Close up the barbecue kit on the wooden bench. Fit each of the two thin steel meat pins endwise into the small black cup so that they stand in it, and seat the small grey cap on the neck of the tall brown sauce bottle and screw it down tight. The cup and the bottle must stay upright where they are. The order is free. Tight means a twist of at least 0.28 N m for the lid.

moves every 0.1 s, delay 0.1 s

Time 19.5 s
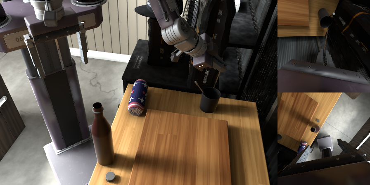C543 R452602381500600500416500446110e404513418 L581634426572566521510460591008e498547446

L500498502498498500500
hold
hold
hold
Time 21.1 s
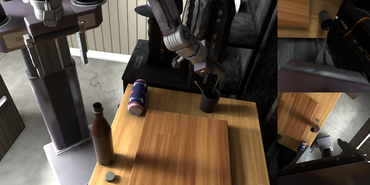C543 R452602381500600500416500446110e404513418 L582644428572566522507462592008e500552445

L500535506
L500527505
L499519504
L499510502
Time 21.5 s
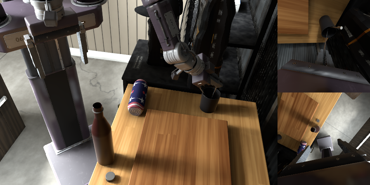C543 R452602381500600500416500446110e404513418 L583658430572566522507462592008e503564445

L499504501500500500526
hold
hold
hold
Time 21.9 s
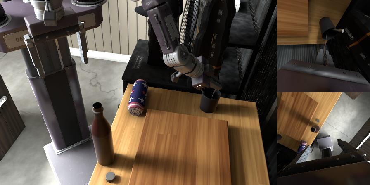C543 R452602381500600500416500446110e404513418 L583660431572566522507462592025e503567445

L498499501
hold
hold
hold
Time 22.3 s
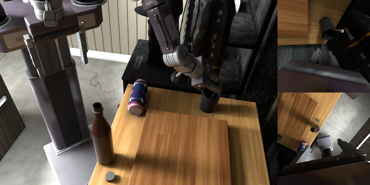C543 R452602381500600500416500446110e404513418 L583660431572566522507462592034e503566445

R499505496499496498460 L491488498
R500511491499492496460 L482476496500499500521
R500518485498488494460 L472469493497495501500
R500522482498485493482 L464469492495490502500
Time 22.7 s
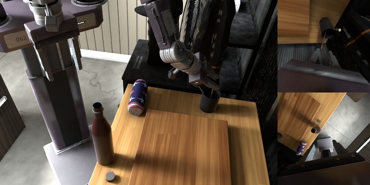C543 R453605378503600499420502440070e404514417 L578654429571567522506463593051e501561444

R502523481497484492500 L461474491493486503500
R503524482497484492500 L462480492492484504500
R505524483497484492500 L463484492491482504500
R506524484497484492500 L464486493491482504500
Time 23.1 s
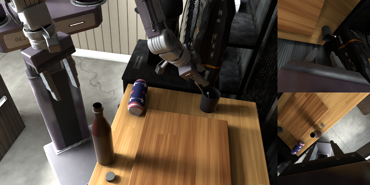C543 R454616370515599498437508422054e405517412 L563644425564572528489473596055e494549441

R506523486497484492500 L464485492491482505500
R507523487497484492500 L463485492491482505500
R507523487497483492500 L462485492491482504500
R508524488497483492500 L463485492491482504500
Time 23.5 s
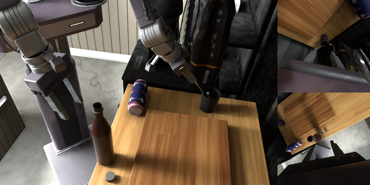C543 R458626364526597500459511409054e406522405 L548638421551580532466485593055e487542440

R509524489496484492500 L463485491491483505500
R509523490497484492500 L463485491490483505500
R511523492497483492500 L463485491491482504500
R512523493497483492500 L463484491491482504500
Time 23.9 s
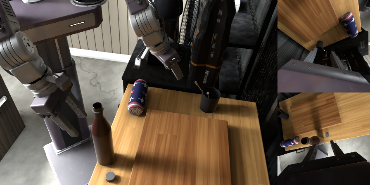C543 R462637358536593504484511402054e407531397 L533632417539587532444495583055e482536440

R512523493497484492500 L463484491491482505500
R512523494497484492500 L463485490490482505500
R513523496497484492500 L463485490491482505500
R514523496497484492500 L463484491491483504500
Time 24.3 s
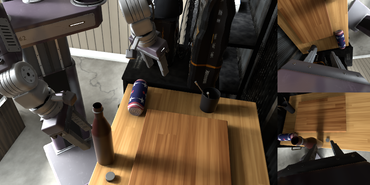C543 R467648355544589511509507401054e409543389 L518626413526592528425501566055e477530442

R515522497497484492500 L463484490491483504500
R514521498497484492500 L464485490490482505500
R511517499498488494500 L464485490490482505500
R508511500499492496500 L464484490491482505500
